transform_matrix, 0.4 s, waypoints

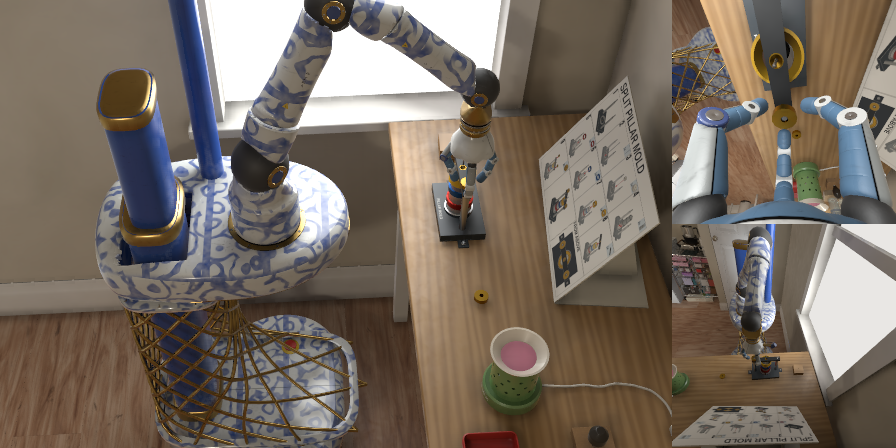R 479 56 167, 0 0 -100, 80 -61 0, 43, tips 0 -29 147, 26 15 147, -25 15 147. Base. Camera 179 -1242 1537, 1 66 -75, 100 -4 -2
matrix: 0.605 0.796 -0.002 0.479 0.796 -0.605 -0.003 0.056 -0.004 0.000 -1.000 0.167; gripper: 0.043; thumb: 0.000 -0.029 0.147; index: 0.026 0.015 0.147; middle: -0.025 0.015 0.147
base: 0.000 0.000 0.000

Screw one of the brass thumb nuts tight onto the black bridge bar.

matrix: -0.329 0.944 -0.006 0.479 0.944 0.329 -0.003 0.056 -0.001 -0.007 -1.000 0.168; gripper: 0.044
